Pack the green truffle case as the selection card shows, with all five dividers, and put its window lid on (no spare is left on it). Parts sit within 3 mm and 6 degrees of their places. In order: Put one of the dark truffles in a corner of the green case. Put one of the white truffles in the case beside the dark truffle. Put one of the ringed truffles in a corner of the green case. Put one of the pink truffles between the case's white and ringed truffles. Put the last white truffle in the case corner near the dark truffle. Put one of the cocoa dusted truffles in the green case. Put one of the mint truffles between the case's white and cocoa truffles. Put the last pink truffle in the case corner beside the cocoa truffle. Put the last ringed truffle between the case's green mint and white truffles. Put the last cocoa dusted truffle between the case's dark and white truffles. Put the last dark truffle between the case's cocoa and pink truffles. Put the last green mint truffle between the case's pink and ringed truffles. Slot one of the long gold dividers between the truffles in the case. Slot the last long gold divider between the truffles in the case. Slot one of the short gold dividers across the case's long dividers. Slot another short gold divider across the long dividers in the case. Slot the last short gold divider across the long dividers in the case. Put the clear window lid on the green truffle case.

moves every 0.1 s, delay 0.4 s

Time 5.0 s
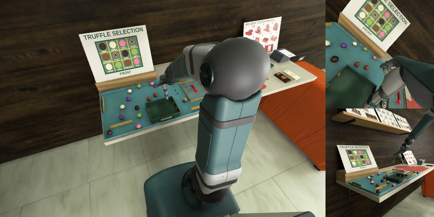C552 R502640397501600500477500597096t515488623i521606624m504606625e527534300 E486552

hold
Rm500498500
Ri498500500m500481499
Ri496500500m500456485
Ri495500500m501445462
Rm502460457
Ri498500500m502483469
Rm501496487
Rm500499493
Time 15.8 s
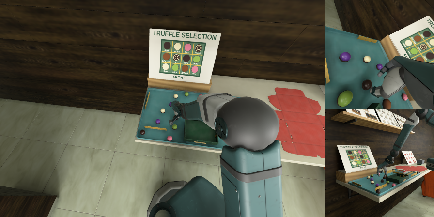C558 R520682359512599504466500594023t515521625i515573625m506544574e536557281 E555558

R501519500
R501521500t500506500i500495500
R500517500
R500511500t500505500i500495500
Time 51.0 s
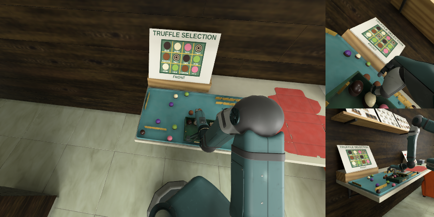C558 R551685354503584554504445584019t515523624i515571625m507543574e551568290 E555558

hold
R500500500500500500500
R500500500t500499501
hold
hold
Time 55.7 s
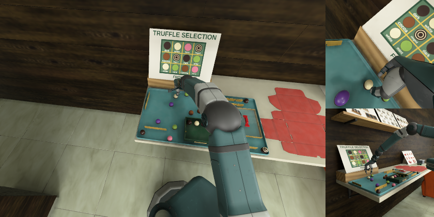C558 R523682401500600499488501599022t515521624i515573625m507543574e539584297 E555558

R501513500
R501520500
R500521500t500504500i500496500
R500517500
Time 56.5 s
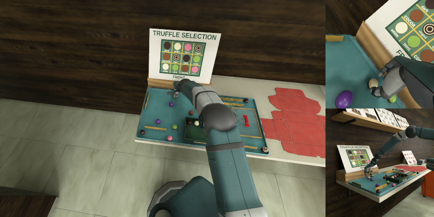C558 R523690402500600500488500599021t515522624i515572625m507543574e538590299 E555558

Rt501500500i500499500
R500499500t501504499i501495499m500500498
R500494500t500505499i501494499m500500497
R500486500t500506499i501493499m500500497
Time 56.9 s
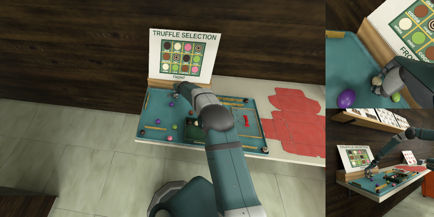C558 R523693401500600500488500599015t515526624i515568625m507543574e538592300 E555558

R500474499t500506499m500500497
R501466497t500507499m500500497
R503467488i500494498m500500497
R505474477m500500497
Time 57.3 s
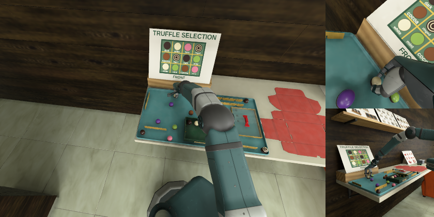C558 R523691401500600500488500599014t515526624i516566625m507544572e538591300 E555558

R508484465500501500500
R511492456m500500497
R512497452499501500500
R512498451499501500500
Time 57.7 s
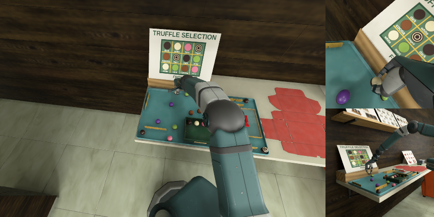C558 R523678398500600500488500599013t515527624i515566625m507544569e539581296 E555558

R512498450499501500500
R512499450499501500500
R512501451499501500500
R512504452499501500500
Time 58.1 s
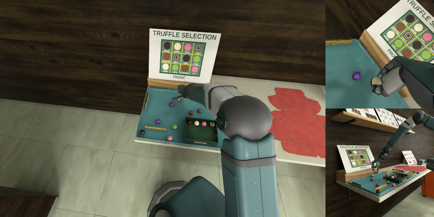C558 R528675379500600501490499599013t515527624i515566625m507544565e541564287 E555558

R512506451499502500500
R512507452499502500500
R510509456
R509510461499501500500
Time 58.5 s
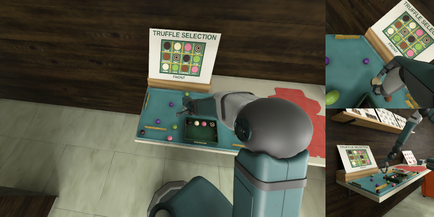C558 R533674357500600501492499600013t515527624i515566625m507544565e543552277 E555558

R507508472499501500500
R505504483499501500500
R503502492
hold
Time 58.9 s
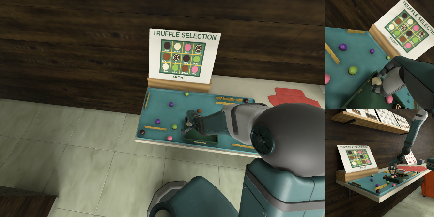C558 R537678337500600501494499600013t515527624i515566625m507544565e545546270 E555558

hold
hold
R500507500
R499515501
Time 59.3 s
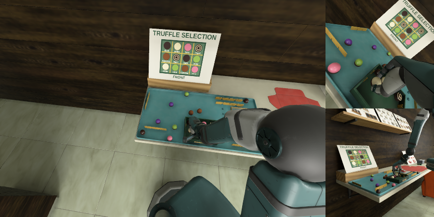C558 R539680330500600500495500600013t515527624i515566625m507544565e545545269 E555558

R499523502
R500526501
R500520500
R500512500t500505499i501495499m500501499
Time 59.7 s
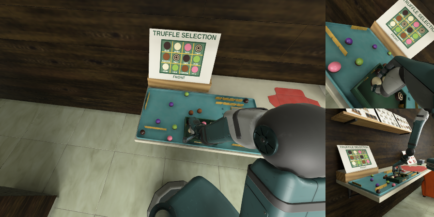C558 R539682331500600500495500600013t515527624i515566625m507544565e545546270 E555558

Rt500502500i500498500m500501500
R500501499t500499500i500501500m500499500
Rt500497500i500503500m500499501
Rt500496500i500503500
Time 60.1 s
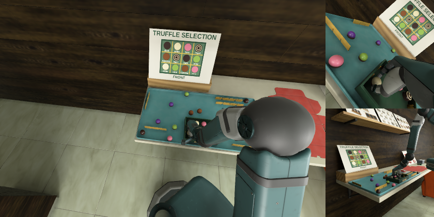C558 R539691331500600500495500600013t515527624i515566625m507544565e545553278 E555558

hold
Rm500500501
Ri500501500m500500505
Ri500501500m499500506
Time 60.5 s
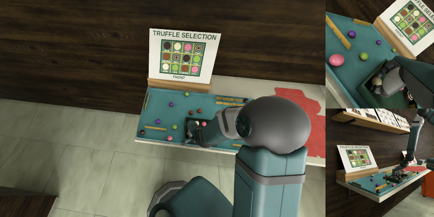C558 R539692331500600500495500600016t515525624i515568625m507543565e545554279 E555558

R501499501498500500500m499500506
R502499502494500500500m500500502
R502498503489501499500m500500502
R503497503486501499500m500500502
R503497503484501499500
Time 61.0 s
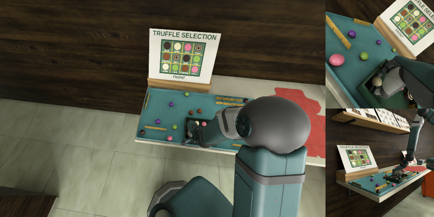C558 R539692331500600500495500600019t515523624i515570625m507543570e545554279 E555558

R503498503483501499500m500501501
R502498502483500499500
R500498500484500499500
R499498497485500499500
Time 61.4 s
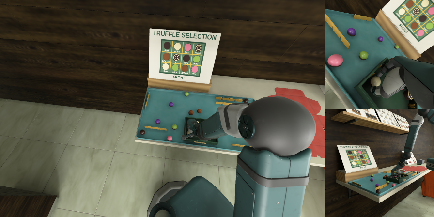C558 R540691331501599485496515599019t515522624i515571625m506543573e545553278 E555558

R498498495486499499500
R498499494489499499500
R498500494493499500500
R498500496497500500500
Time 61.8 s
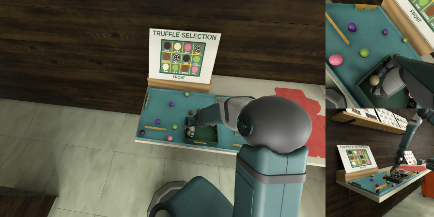C558 R540690331501592461497539592020t515522624i515571625m506544574e546555280 E555558

hold
hold
hold
R501494500502500500500
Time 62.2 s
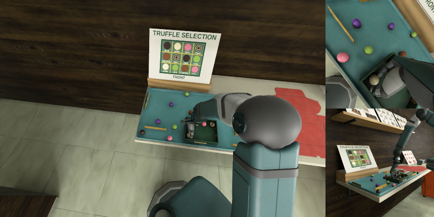C558 R539689328503584446496554584020t515522624i515571625m506544574e545557281 E555558

R501487500505500500500
R501479500511500501500
R501473500515500501500
R501473500517500501500
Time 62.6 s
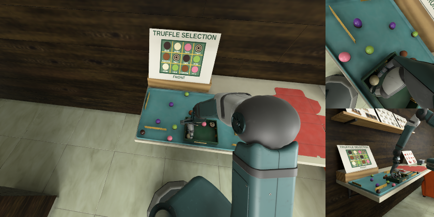C558 R539689328502584446496554584020t515522624i515571625m506544574e545557282 E555558

R503478503517501501500t500498500i500502500
R509486515516502501500
R515495528514504500500
R520501539512505500500
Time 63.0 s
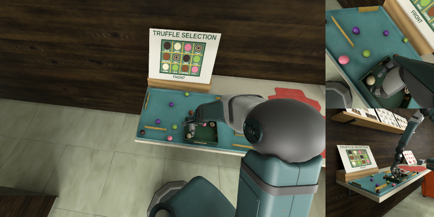C558 R539681328502591459496541591020t515522624i515571625m506544574e545549273 E555558

R523505545511505500500t501500500
R525508547510505500500
R525510547509505500500
R524511546506504499500
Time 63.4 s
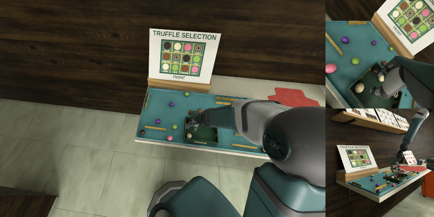C558 R543675336500598482499518598022t514521624i515572625m506544574e547545268 E555558

R521512541504503499500
R516510530
R510506518501502500500
R505503508501501500500
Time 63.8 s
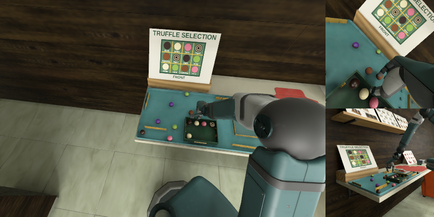C558 R553678356500600496507504600023t515521624i515573625m506544574e552553278 E555558

hold
hold
hold
R501506500
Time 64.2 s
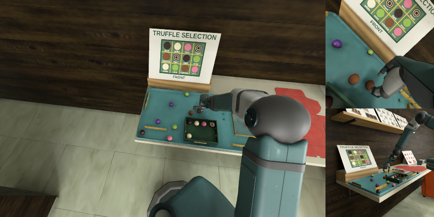C558 R560682370500600499511501599023t515521624i515573625m506544574e555561285 E555558

R501513500
R501519501
R500522500t500505500i500495500
R500517500
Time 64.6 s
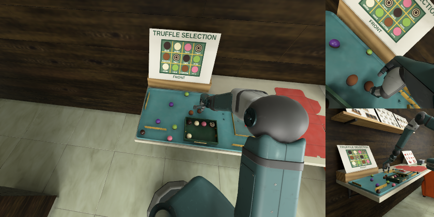C558 R560682371500600500511500599023t515521624i515573625m506544574e555562285 E555558

R500511500t500505500i500494500
Rt500504500i500494500
Rt500504500i500494500
Rt500502499i501497499
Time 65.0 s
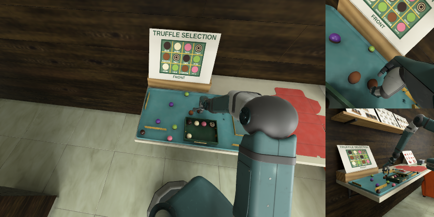C558 R561690371500600500511500599021t515522624i515572626m506544574e555567289 E555558

Rt500506498i501494498m500500497
hold
R500494500t500508499i500493499m500500497
R500485499m500500497
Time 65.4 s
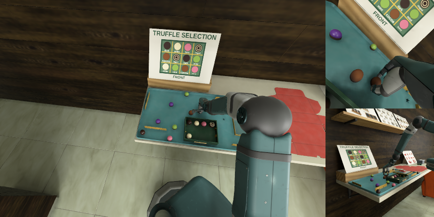C558 R561693371500600500511500599014t515526625i515567626m506544574e556569290 E555558

R500472498m500500497
R501464496i501493498m500500497
R501468485500501500500
R501477473m500500497
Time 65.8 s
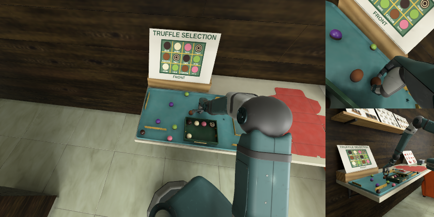C558 R561692371500600500511500599013t515527624i515566625m506544571e555568290 E555558

R500487460
R500495451499501500500
R501501447499502500500
R501504448
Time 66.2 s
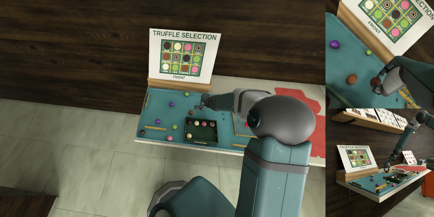C558 R561679368500600501511499599013t515527625i515565626m507544568e555558282 E555558

R501507451499502500500
R501508457
R501508469
R501506481500501500500
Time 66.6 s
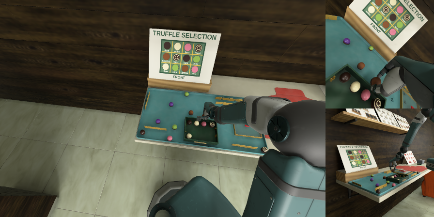C558 R561676348500600501513499599013t515527625i515565625m507544565e555548272 E555558

R500503491
R500501497499500500500
hold
hold
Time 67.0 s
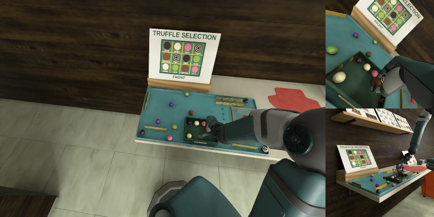C558 R561679330500600500515500599013t515527625i515565625m507544565e555545268 E555558

R500507500
R500515499
R500523500
R500526500
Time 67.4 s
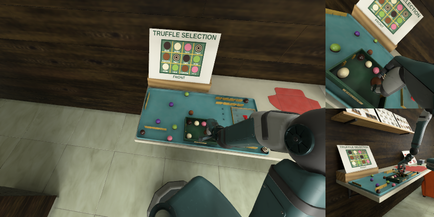C558 R561679327500600500515500599013t515527625i515565625m507544565e555544267 E555558

R499520499
R500512499t501505499i501495499m500500499
R500505500t500502500i500498500m500500499
R500501500t500499500i500501500m500500501
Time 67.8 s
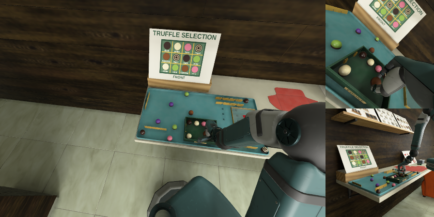C558 R561685327500600500515500599013t515527625i515565625m507544565e556549272 E555558

Rt500497500i500503500m500500501
Rt500495500i500505500
hold
Rt500498500m500500502
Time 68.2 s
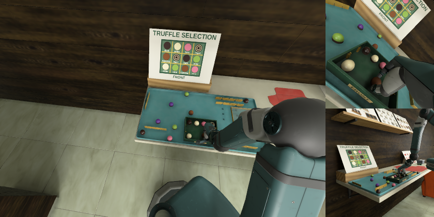C558 R561692327500600500515500599014t515526625i515566626m507544565e557553277 E555558

Rt500500499m500499505
Rt500501500m500500506
R500500501498500500500m500500502
R500499501494500501500m500500502
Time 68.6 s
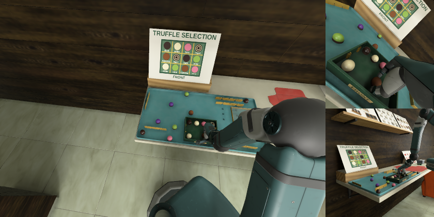C558 R561692327500600500515500599020t515522625i515570626m507544566e557553277 E555558

R501498502490500502500m500500502
R501497504486500502500
R501497504484500502500m500500502
R500498504484500502500
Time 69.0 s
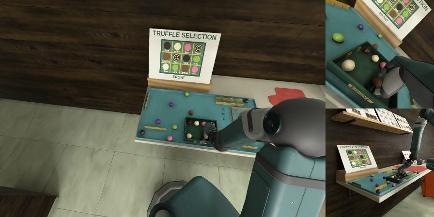C558 R561692327500600499515501599020t515522625i515571626m507544571e557553277 E555558

R500498502484500502500
R501498501484500502500m499500501
R501499498484500502500
R500499496485500502500
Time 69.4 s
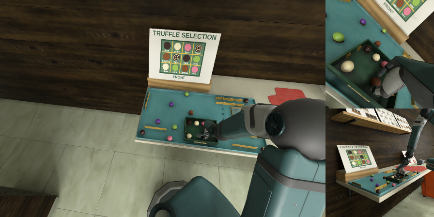C558 R561691328497598479515521597020t515522625i515571626m507543573e557552276 E555558

R499498495489500502500
R499499494493500501500
hold
R500500499
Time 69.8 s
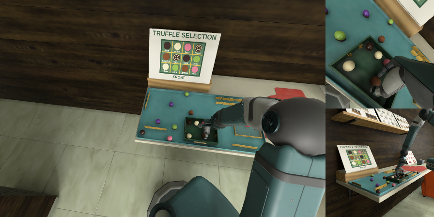C558 R561690327493590456514544589020t515523625i515571626m506543574e557554279 E555558

hold
hold
R500495500502500500500
R500488500505500499500
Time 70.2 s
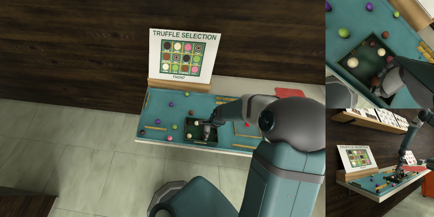C558 R560689325492584446513554583020t515523625i515571626m506543574e557556280 E555558

R500479499510500499500
R500473499514500498500
R499473500517500498500
R498477503517500498500t500499500
R495485516516498498500
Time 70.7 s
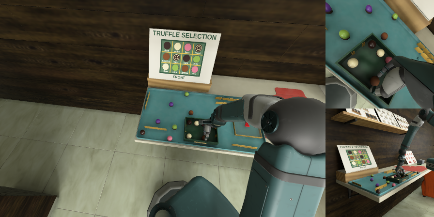C558 R560687325492586449513551585020t515523625i515571626m506543574e557554278 E555558

R492492530515497498500
R490497542514496498500
R488500548513496499500
R487502550513497499500
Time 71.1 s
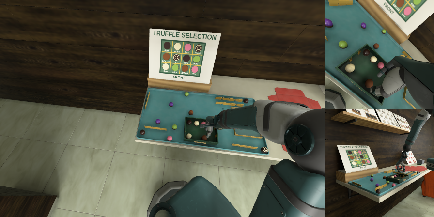C558 R560676326496596471514529595020t515522625i515571626m506543574e555544266 E555558

R487502552513497499500
R486503552512497499500
R487503551512497500500
R487504551511497500500
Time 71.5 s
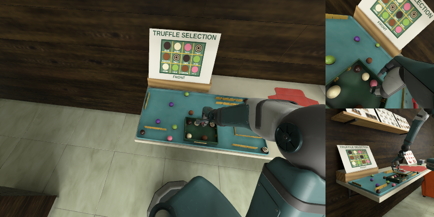C558 R556674344499600492510508599021t515522625i515571626m506543574e553546270 E555558

R487506551510497500500
R487508552508498500500
R487509552506498500500
R488510549504498500500
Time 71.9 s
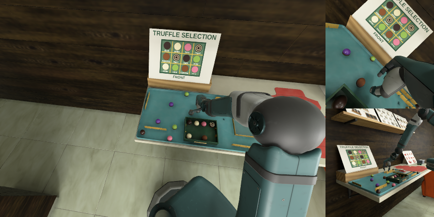C558 R551675367500600510505490599021t515522625i515571626m506543574e551555280 E555558

R490511544
R493508532501499500500
R495505520501499500500
R498502509
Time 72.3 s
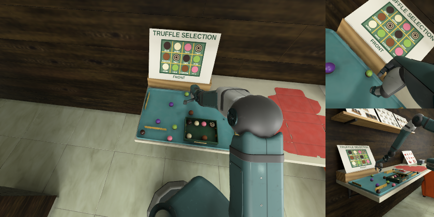C558 R546678390500598520501480598021t515522625i515571626m506543574e549569290 E555558

hold
R500500500
hold
R500501500
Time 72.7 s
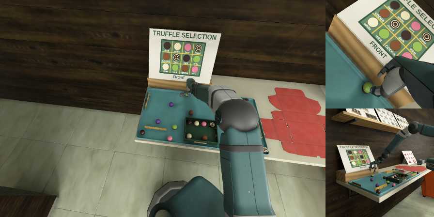C558 R543682405500598522499478598021t515522625i515571626m506543574e547581297 E555558

R501506500
R501513500
R500519500
R500521500t500507500i500493500
R500518500
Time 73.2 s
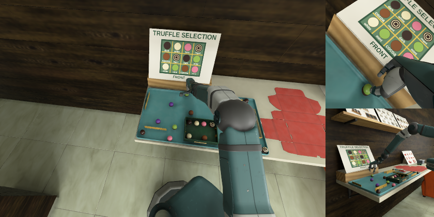C558 R542682406500597522499478597021t515522625i515571626m506543574e547582297 E555558

R501510500t500506499i500493499
R501505499t500499499i501492499
Rt500504499i500495499
Rt500508499i501492498m500500497
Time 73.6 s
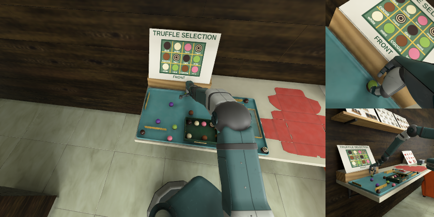C558 R543690406500598522499478598019t515523625i515570626m506543574e547587299 E555558

R500502499
R500501499m500500497
R500496500m500500497
R500488500t501507498m500500497
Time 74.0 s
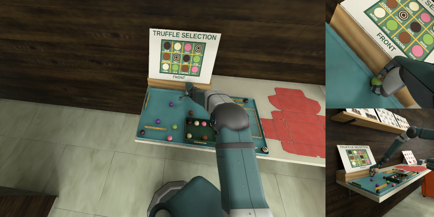C558 R543692406500597523499477597013t515526624i515564626m506543574e547589300 E555558

R500473498
R501463496t500505499i500496499m500500497
R502466486498500500500m500500497
R502476476496500500500t499496501i499504501m501500500
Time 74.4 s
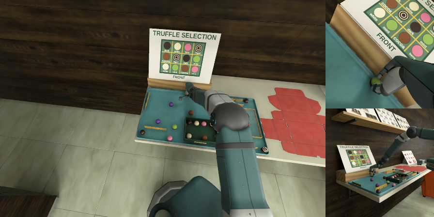C558 R543691406500597523499477597010t515528625i515563625m506543570e547589299 E555558

R502488481t500501501i500501502m500500508
Rt500502501
Ri500497501
R500500500500500500500t500504500i500495500
